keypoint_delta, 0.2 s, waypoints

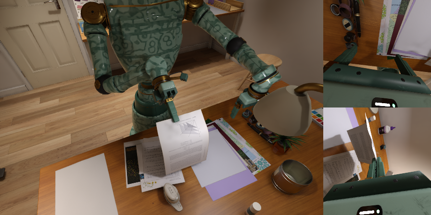R 34 435 396, 32 54 -78, 20 -84 -50, 2. L 361 561 545, -4 99 11, -94 0 -33, 109. Base. Camera 695, -2 69 72, 100 3 0

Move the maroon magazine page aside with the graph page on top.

R453503481502496498500503503 L500500500 B500500500
